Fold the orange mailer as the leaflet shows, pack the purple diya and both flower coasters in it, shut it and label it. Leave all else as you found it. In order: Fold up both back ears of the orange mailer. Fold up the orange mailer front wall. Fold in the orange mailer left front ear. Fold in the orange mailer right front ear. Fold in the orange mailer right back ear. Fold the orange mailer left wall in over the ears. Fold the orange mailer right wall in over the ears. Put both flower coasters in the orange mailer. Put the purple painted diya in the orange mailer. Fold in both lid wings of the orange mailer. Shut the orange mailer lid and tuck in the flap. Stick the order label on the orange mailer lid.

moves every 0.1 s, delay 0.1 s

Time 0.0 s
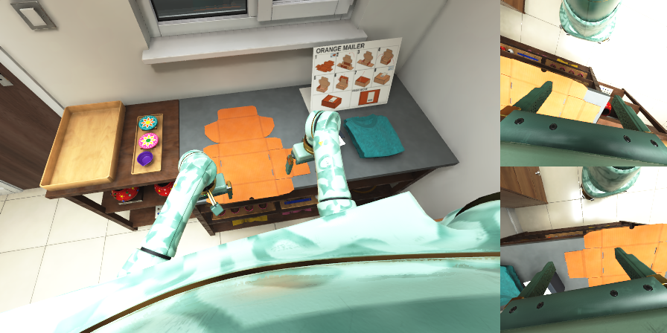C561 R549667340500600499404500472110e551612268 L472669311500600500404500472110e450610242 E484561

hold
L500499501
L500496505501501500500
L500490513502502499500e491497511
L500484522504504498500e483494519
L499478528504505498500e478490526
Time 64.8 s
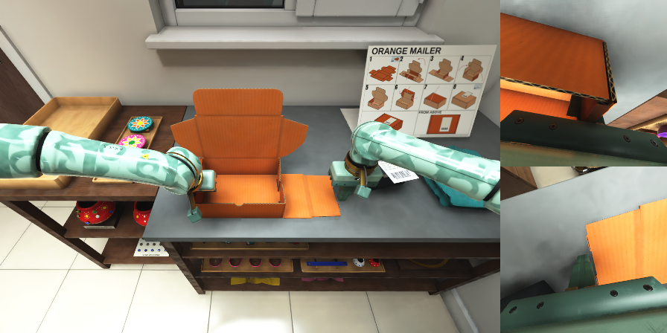C548 R568633341500600500400500501000e611565284 L467630345499588547400500499009e407549299 E502548

R494493506500499502500
R496485502500500509500
R494480499500500518500
R489479499500500527500
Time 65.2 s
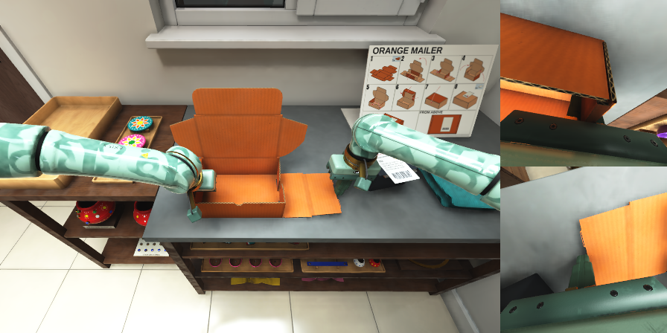C548 R565628343488599500401488499000e612565283 L467630345499589546400499499009e407548298 E502548

R484481500500500533500
R481488500500500534500
R479495500500501532500
R474490500500501526500
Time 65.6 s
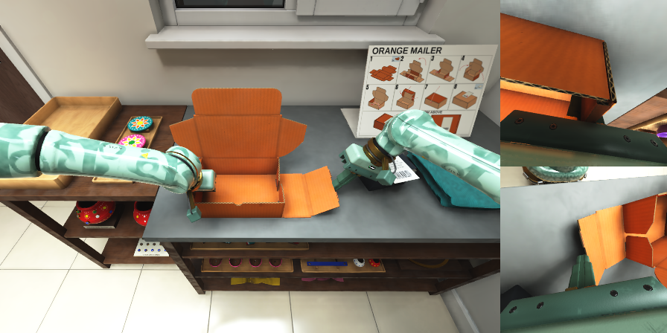C548 R559623343445583499417445499000e616569277 L467630345499589546400499499009e407548298 E502548

R469481500500500521530
R470484499500500518500
R470496499500500519540
R471509500500500515526
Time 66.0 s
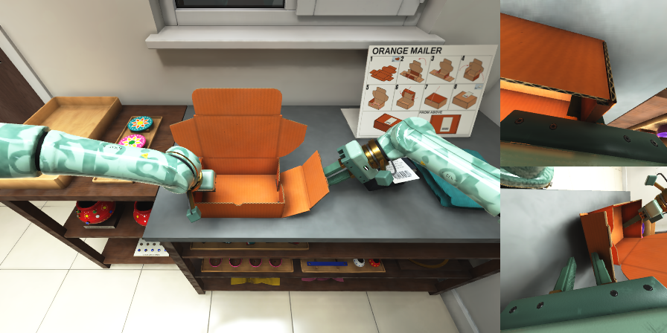C548 R549618343426567499433426500044e615573276 L467630345499589546400499499009e407548298 E502548

R469513499500500509504
R469502499500500501500
R471488499500500495504
R470481500501500488500
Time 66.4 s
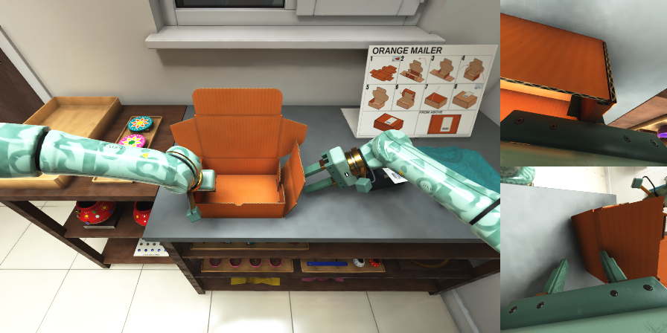C548 R536620343420559499441420500062e610579277 L467630345499589546400499499009e407548298 E502548

R468483499501500482508
R469489499500500477500
R472495498500499476500
R484499499500499483500
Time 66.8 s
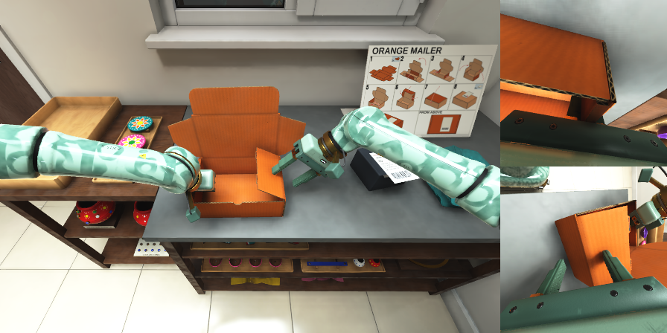C548 R524613343438579500421438500069e605571286 L467630345499589546400500499009e406549298 E502548

R495500500
hold
hold
R495508500500500496503
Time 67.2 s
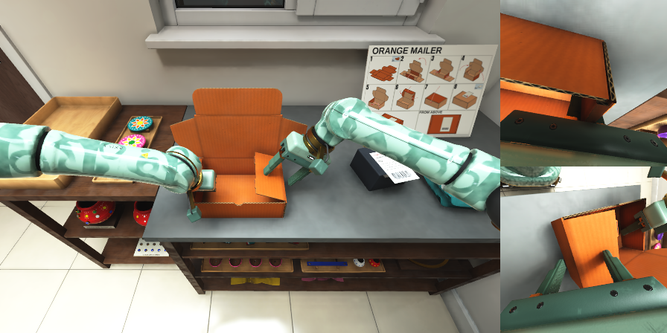C548 R521613343447585500415447499070e600567291 L467630345499589546400499499009e407548298 E502548

R491515501500500491500
R495520500500499485496
R503522500501500481483
R508521501504501479500
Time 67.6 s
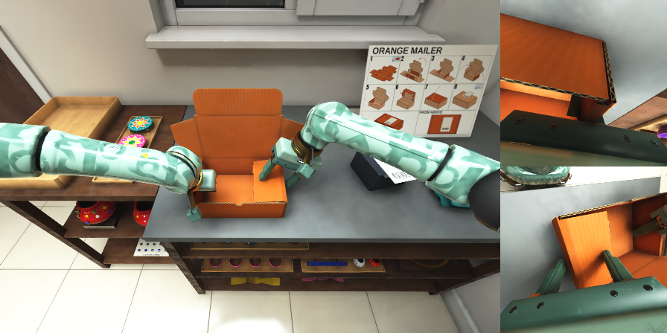C548 R519620343460592499408460499058e595566293 L467630345499589546400499499009e407548298 E502548

R509517502509502479490
R509513505517503479500
R508509509524503481500
R507504513528502487500
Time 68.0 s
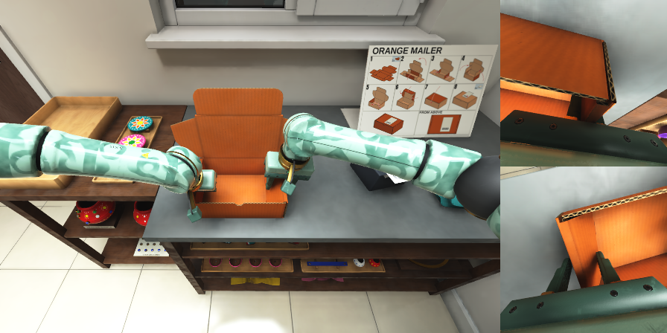C548 R523626346493597523400493499046e589563297 L467630345499589546400500499009e407548298 E502548

R505501514527501493460
R503500509517500497460
R506501505507500498475
hold
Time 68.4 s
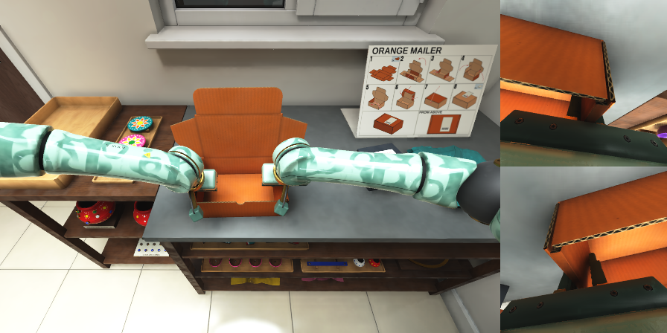C548 R523626349497588547400498498019e590565296 L468630345498589545400499498009e408549298 E502548

R503502502500501498500
R500502501
hold
hold
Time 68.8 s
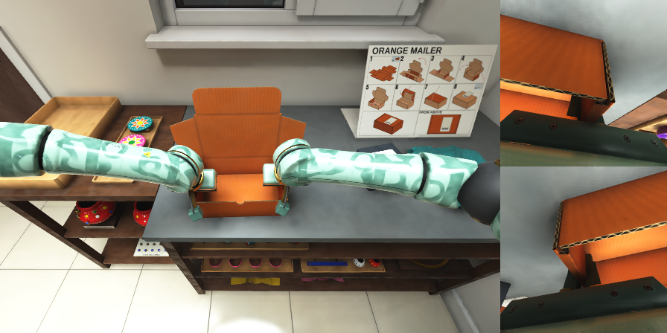C548 R524626349499588547400500498009e591565296 L467630345498589545400499497009e407548298 E502548

R500507501499501500508
R500512501e497503500
R500517500
R501520500
R501520500
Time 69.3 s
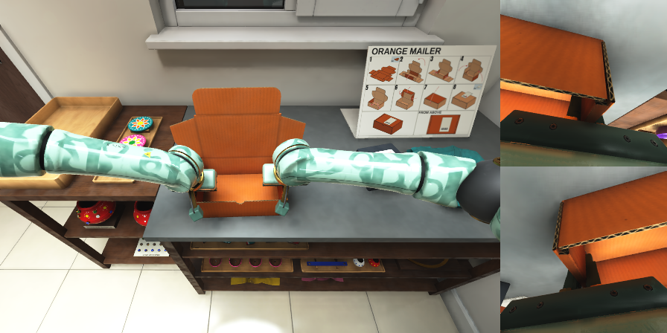C548 R524627350499588547400500497010e590565297 L467631345498589545400499497009e408549299 E502548

hold
R500513501500501500508
hold
hold
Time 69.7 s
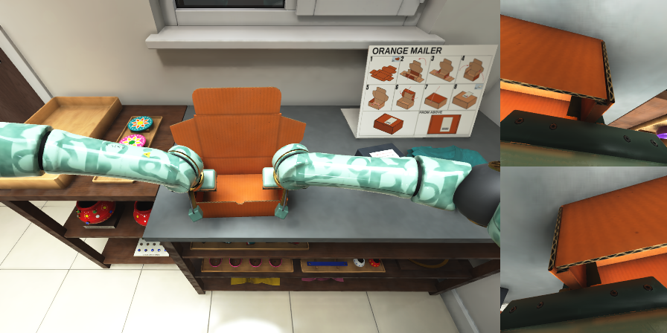C548 R524630349499588547400500498010e590566296 L467630345498589545400499497009e408549299 E502548

hold
R501509501
R500511501
R501513501
R501514501
hold
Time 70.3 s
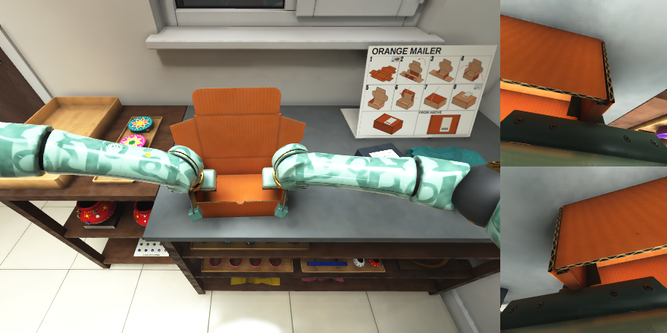C548 R524630349499589546400500498010e590566296 L467630345498589545400499497009e408549299 E502548

R501515502
hold
R501513502
R501507502
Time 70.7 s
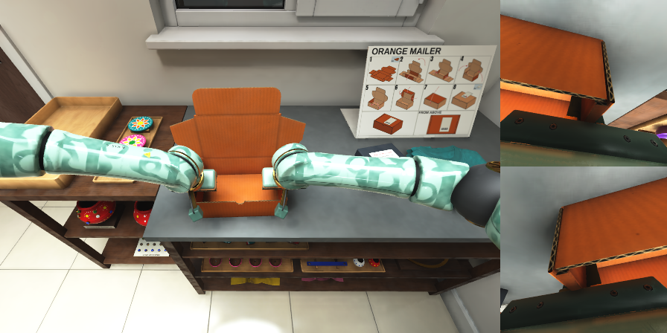C548 R524630350499589546400500498010e589566296 L467630345498589545400499497009e408549299 E502548

R502501504 L502499503
R509499512502503501500 L509500515503505499500
R517500521502505500500 L518500527502506499500
R522501524501506500500 L523501532501507499500
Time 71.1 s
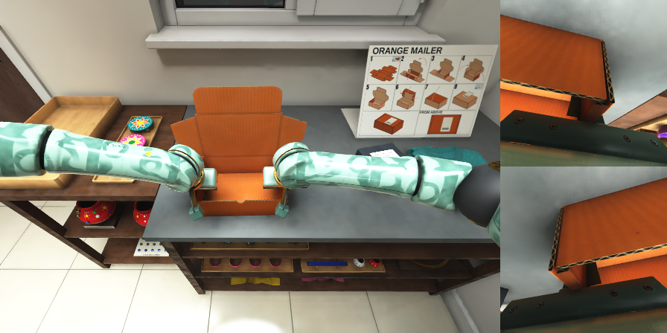C548 R526630351499589546400500499010e590566296 L469630347499589546400499499009e409549299 E502548

R523501525501506500500 L523501533501507499500e525502509
R522501525501506500500 L523501533502507499500
R522501525500506500500 L522501533502507499500
R522502525500507500500 L523501534501507499500
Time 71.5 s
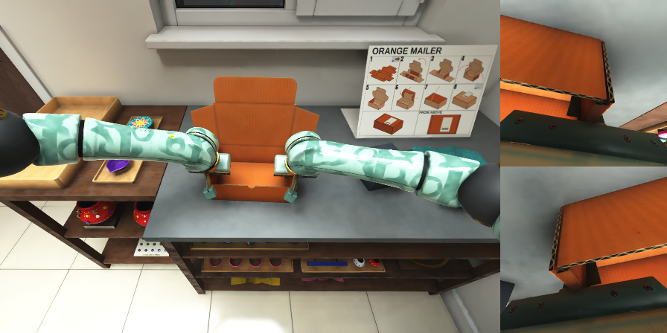C548 R534630360503588547400500507010e591565295 L477630361502589546400499507009e420550303 E502548

R522502525500507500500 L523501534502507499500
R522501525501506500500 L523501533502507499500
R521501524501506499522 L522501531502507499523
R514501516 L514501520
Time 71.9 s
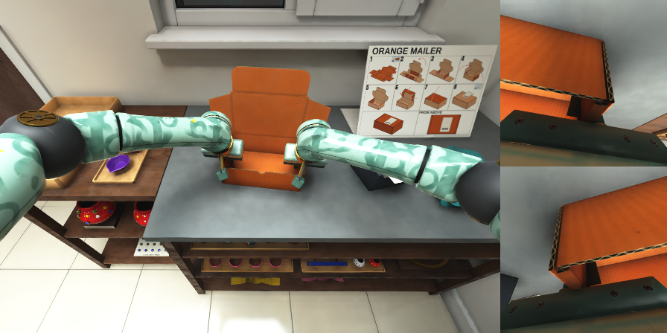C548 R543630370506588546401499515010e591565296 L486630376506589545401499515009e433554306 E502548

R505503506500502500500 L506501509
R501502501 L500501503
R500499500e502496501 L500498501
R500483497500499500500 L500482500501498500500
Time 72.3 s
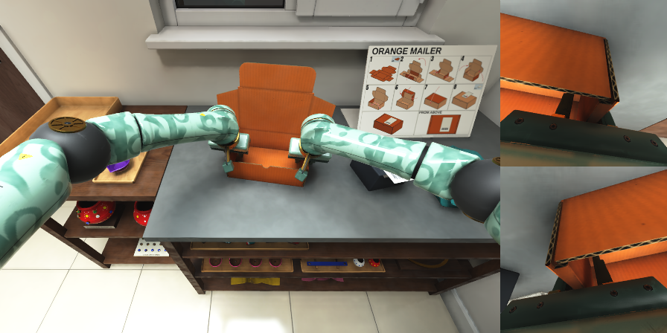C548 R546630374509588546402500518032e589565297 L490630381508589545402500519032e439556306 E502548

R500463494500497500500 L501462498501497500500e491474504
R499448489 L500448492e485464503
R499448485500498500500 L496448485500499499507e479464501
R499456485498493499500 L484458484498497499500
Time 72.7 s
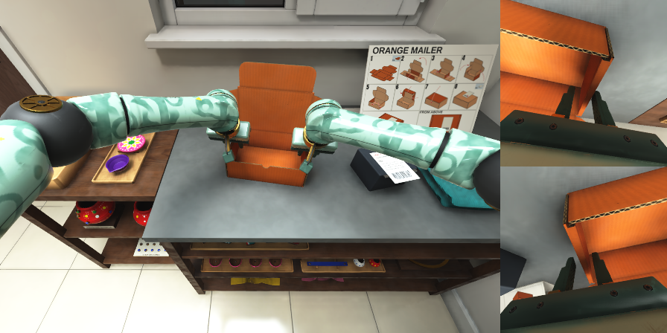C548 R546616371507588547401500516032e594557297 L490616379507588547401499516032e435546307 E502548

R501465486497486498500 L470469484495494500512
R503478483495476497500 L457484480493492500500
R504489478494469497503 L448496476492490499512
R504493476493467496500 L443503474492490499500
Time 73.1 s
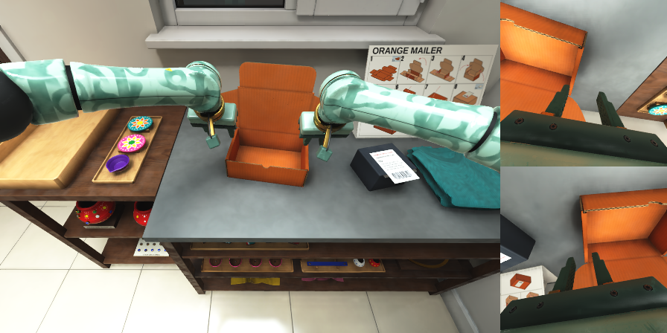C548 R547602365501590545400503495032e602550294 L479603372505590543400501509051e421536304 E502548

R505494475493466496500 L442503473492490500511
R505494475493466496500 L442503473492489500500e460493479
R506495474493465496500 L443503473491489500512e463492477
R506495474493465496500 L443504472491489500500
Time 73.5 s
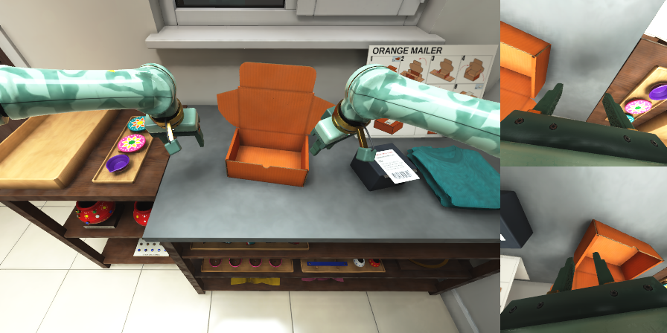C548 R549599355487594533414507449035e610549289 L456603361500594534400502494074e403533296 E502548

R506495474493466496500 L443503472491489500512
R507495474493466496500 L442503473491489499500
R507494475493466496500 L443503474492490499508
R507494478494470496500 L450503476493491500500
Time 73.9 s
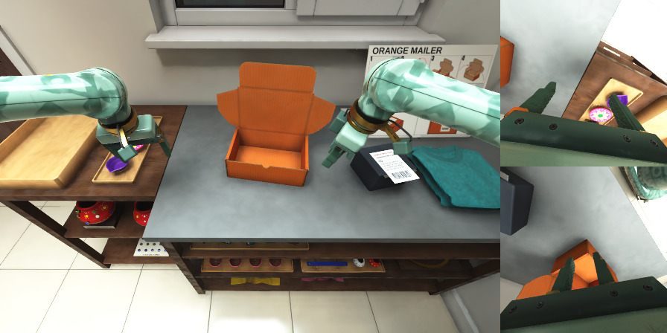C548 R552597344481597516451505413035e615548286 L432605349497598522402502478098e388532284 E502548

R506495482495476497500 L459502480494492500500
R503497489497486498500 L476501488496495500500
R501499496 L491501495
R500500499
